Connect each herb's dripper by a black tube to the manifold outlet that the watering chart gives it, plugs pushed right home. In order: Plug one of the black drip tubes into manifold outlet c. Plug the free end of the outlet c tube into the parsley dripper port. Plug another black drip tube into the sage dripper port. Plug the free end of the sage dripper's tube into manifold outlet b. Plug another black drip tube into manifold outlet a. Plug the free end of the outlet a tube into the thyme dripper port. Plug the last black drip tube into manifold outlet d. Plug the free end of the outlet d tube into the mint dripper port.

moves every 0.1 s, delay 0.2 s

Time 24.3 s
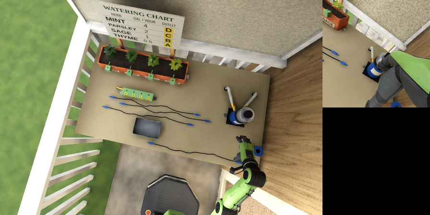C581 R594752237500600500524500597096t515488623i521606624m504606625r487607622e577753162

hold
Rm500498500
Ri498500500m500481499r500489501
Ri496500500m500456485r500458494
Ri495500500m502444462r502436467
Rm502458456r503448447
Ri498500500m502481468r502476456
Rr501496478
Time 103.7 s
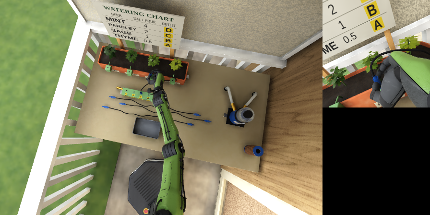C581 R477777348435555553563500578002t518535606i519558608m507545562r490544555e510732235

Rt501512494i501488493
Rt501513493i502486492
Rt502515492i503485491
R500504498t502518490i504482488
R500505498t502519489i503481487
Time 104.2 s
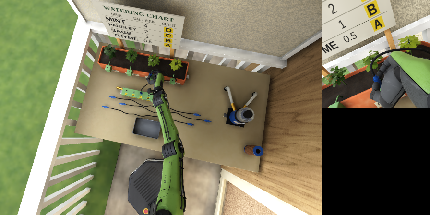C581 R476778348435555553563500578001t518535605i520558608m507545562r490544555e509732235

R500506498500499500500
R500508498t503519489i504480487
R501510498
R501511498
R501513498
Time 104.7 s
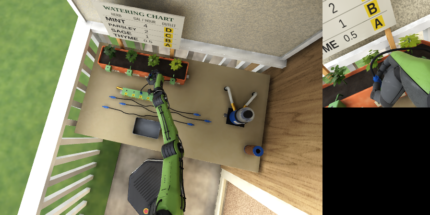C581 R476779348434554553562499578001t517536605i519558608m507545562r490544555e509732236

R501514497498500499500
R501515497
hold
hold
hold
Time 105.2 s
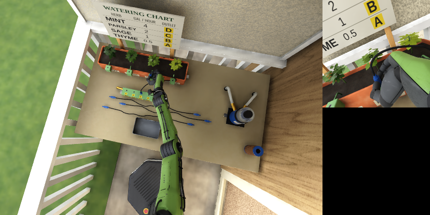C581 R476780348434554552562499579000t518537605i518559608m507545562r490544555e507731236

R502507498t501509496i502489494
R503504500498501500500t500500501i500499500
R503501500t500498500i500501500
R502500501499501500500t500497500i500502500
Rt500496500i500503500
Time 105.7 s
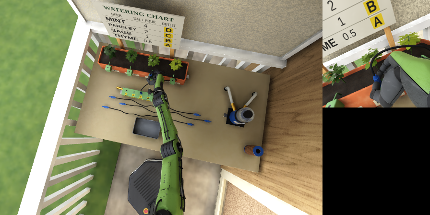C581 R477780348435555552562500578002t518535606i518560609m507545562r490544555e508732236

R501499501t499493501i499509499m500499503r500499502
R502498499t499492500m500498507r500497506
R504497498500501500500t499494500i499505499m500499509r500497506
R506496496500501501500m500499507r500498507
R507495493499501501500t500500501m500501505r500499505
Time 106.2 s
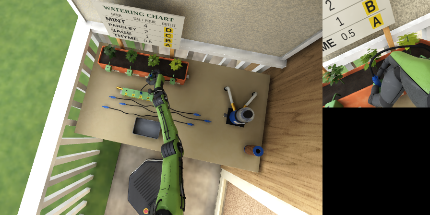C581 R478780348435555553563500578015t517526605i517569608m507543568r490541560e509732235

R506490491500501502500t500500501r500500504
R505484489500501503500m499501502
R511480483500501502500
R516479476500501501500
R518480469
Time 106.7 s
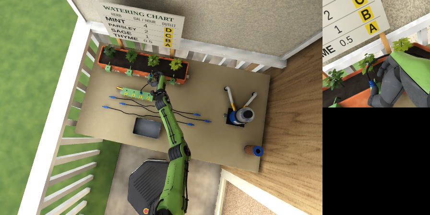C581 R482773343435553554565502576016t517525606i517568608m506544574r490540566e521734230

R515481463499499500500
R509483457498498499500
R504485453497497499500
R501487449496496498500
R500487447495496497500
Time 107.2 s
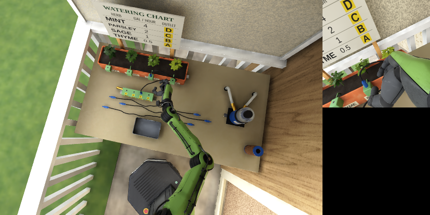C581 R489763323435556551564504577016t517525606i517568608m506544574r490541566e548727220

R499487446494497496500
R499487446493497495500
R500488449493499494500
R501489455494500493500
R503492471498499489500
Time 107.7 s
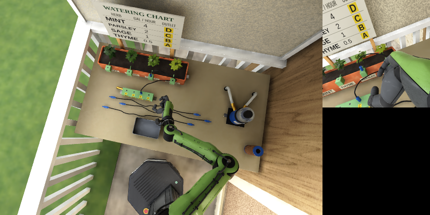C581 R489756295437566542561507579016t517525606i517568608m506544574r490541566e565700223

R504495487502497484500
R508498497504496482500
R511498502503497481500
R511498506503498481500
R510499507502499481500
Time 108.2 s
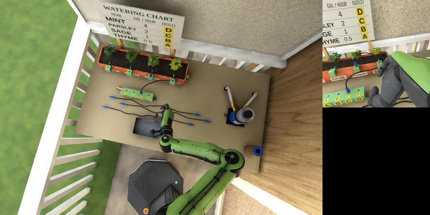C581 R493754288456579542558489581016t517525606i517568608m506544574r490541566e565694226

R510499508500499481500
R509498508499499482500
R507498506498499485500
R504499504498499489500
R502499502499499494500
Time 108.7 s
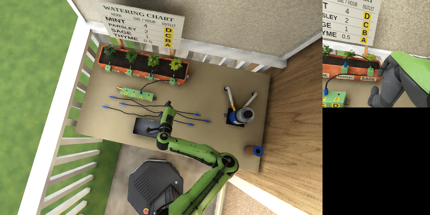C581 R498754291483590541549472582016t517525606i517568608m506544574r490541566e562708221

hold
hold
hold
R500500500 B496500498
B483500490
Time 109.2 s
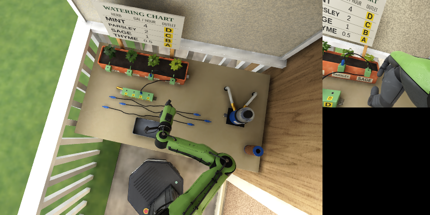C581 R499754292487591540547470583016t517525606i517568608m506544574r490541566e561710221

B467501481
B455501476
R505497494 B452501476
B457501478
B470500484
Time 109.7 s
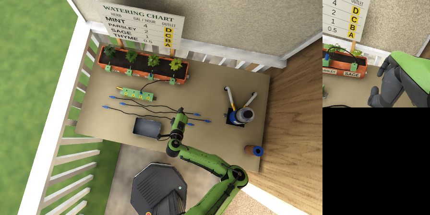C581 R522754276490591541553470579016t517525606i517568608m506544574r490541566e578710202

hold
R496502505
hold
hold
hold
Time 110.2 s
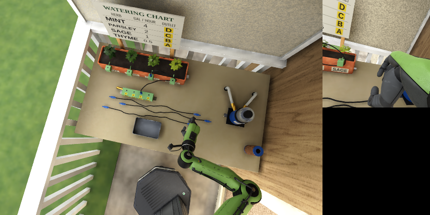C581 R529754271491591541555470578016t517525606i517568608m506544574r490541566e585710194

hold
hold
hold
hold
hold
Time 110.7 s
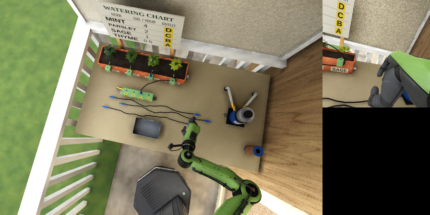C581 R530754270491591541555470578016t517525606i517568608m506544574r490541566e585710194

hold
R500502500
R499507500e500507500
R499513500e500514500
R500520500e500520500
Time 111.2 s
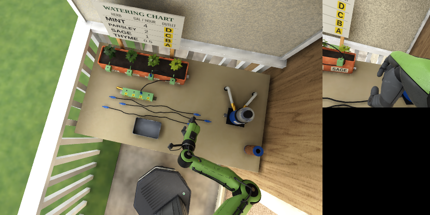C581 R530755270491591541555470578016t517525606i517568608m506544574r490541566e585711194

R500525500e500524499
R500529500e499527497
R499528499e499527498
R499524499e500524499
R499523499e500523500
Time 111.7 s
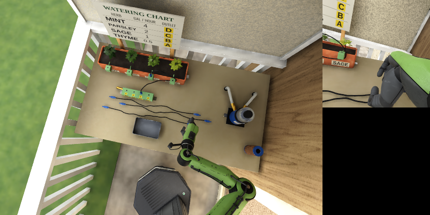C581 R530768270491591540555471578016t517525606i517568608m506544574r490541566e585723193

R499524500e499524499
R499523500e500524500
R499524500e500524500
R499523500e500523500
R500523500e500523500
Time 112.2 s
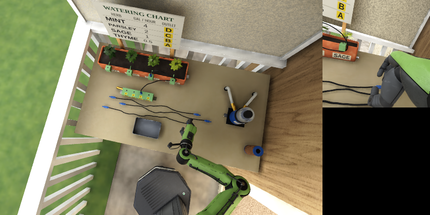C581 R530781270491591540555471578016t517525606i517568608m506544574r490541566e585736193

R499522500e500522500
R499520499e500521501
R499514499e501515502
hold
R500501500
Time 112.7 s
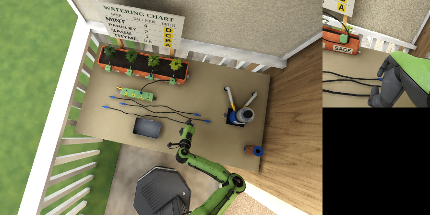C581 R530791270491591541555470578016t517525606i517568608m506544574r490541566e585747194

hold
hold
hold
R504500501499499495500
R508499502497498490500
R512498502496497486500
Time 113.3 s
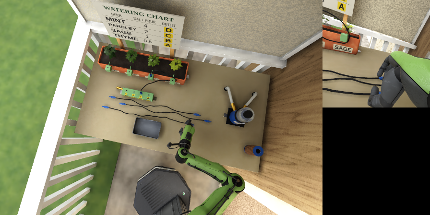C581 R530791270491591541555470578016t517525606i517568608m506544574r490541566e585747194

R515499502495497483500
R518498503494498482500
R520498504493499482500
R522499504492499482500
R523499504492499482500
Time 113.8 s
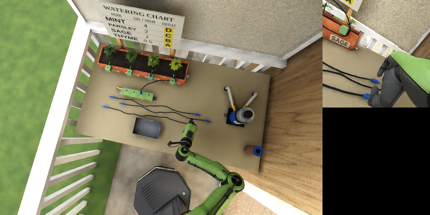C581 R539791271516593533542463583016t517525606i517568608m506544574r490541566e584748195

R525499504491500482500
R526499505490501483500
R527500505490501484500
R527501505489501484500
R527502504487501485500
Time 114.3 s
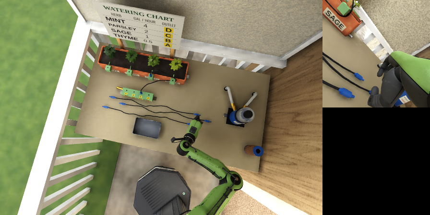C581 R551791273543588520531465589016t517525606i517568608m506544574r490541566e582748197

R527504504486502486500
R525506504486501488500
R522508503485500490500
R515509502486499492500
R509509501488498495500
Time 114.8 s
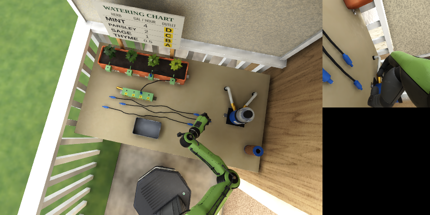C581 R567792275566575497525482595016t517525606i517568608m506544574r490541566e579752198

R505506501492498497500
R502505500495499498500
R501502500
hold
R500500500500500500500
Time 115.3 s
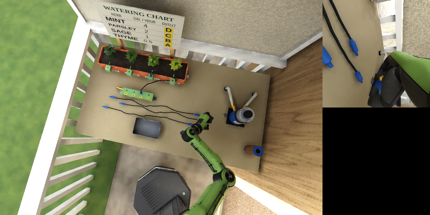C581 R571796275572568487522497598016t517525606i517568608m506544574r490541566e576755199

hold
hold
R501505502500500501500
R501512505500500503500
R501519506500500504500
R501523505500499505500
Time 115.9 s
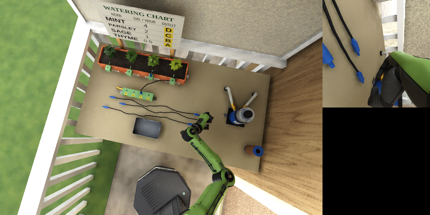C581 R572798276570570486522497598016t517525606i517568608m506544574r490541566e575756199

R501521503500499504500
R500517501499499503500
R500512501499500502500
R500508501500500502500
R499505500
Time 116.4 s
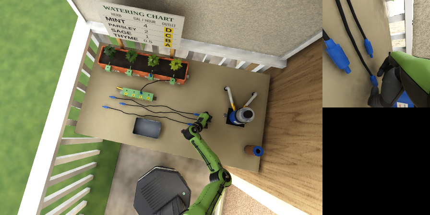C581 R572808278566574486521500598016t517525606i517568608m506544574r490541566e573760198

R500503499
hold
hold
Rt501505500i501495500
hold
hold
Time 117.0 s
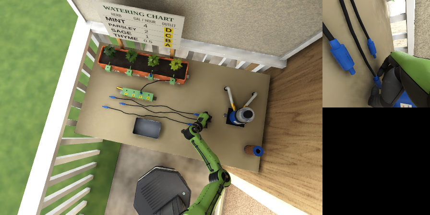C581 R572809278565575486521500598016t517526606i517569607m506544574r490541566e572760197

Ri501495500
hold
R500502499499500500500t500501500i500495500
Rt500502500i500495500
Rt500503500
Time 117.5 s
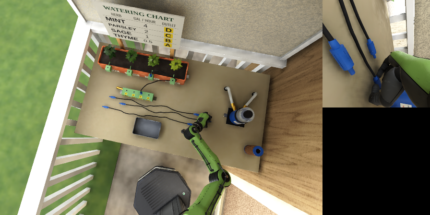C581 R572809278565575487521499598008t517531606i518563607m506544574r490541566e572760197

Ri501495500
Rt501503500i501495500
hold
Rt500501499i500497499
Rt501508495i501492495m500500498r500500498
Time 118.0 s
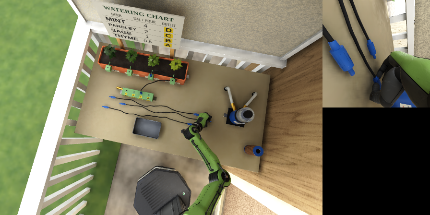C581 R571809278565575486521500598003t517534607i518560608m506544574r490541566e572760198

Rt502514492i503486492m501500497r500500497
Rt502515492i503485491
Rt502516492m500500497r500500497
Ri503484491m500500497r500500497
Rm500500497
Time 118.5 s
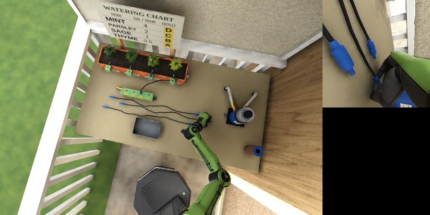C581 R572809278565575486521500598002t518535606i519559607m507544570r490541563e572760198

Rm500500497r500500497
R500501500501500500500
R500499501503501501500m500500497r500501497
R498495503506501502500
R497490505510502504500t502516491m500500497r500501498
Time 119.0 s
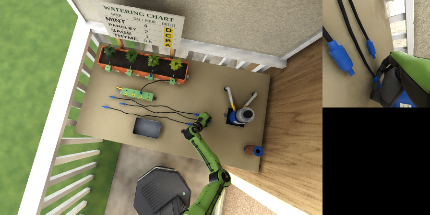C581 R572809278564575487522498598002t518535606i520559608m506544566r490541558e573760197

R495486508513502506500t501512494i501488493m500501498r500501498
R492483510515503507500t501507496i500492495m500501498
R489483512515503509500i500492496r500501499
R488484513515504510500
R488485513514504511500t501507496i501493496
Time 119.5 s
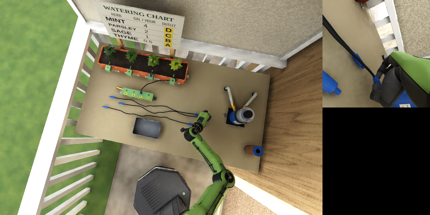C581 R568802283555584503527479594003t518534606i518559608m506545563r490542556e577755198

R488485514514504512500
R487486514514504513500
R487486514513505513500
R487487514512505513500
R487488515512505514500
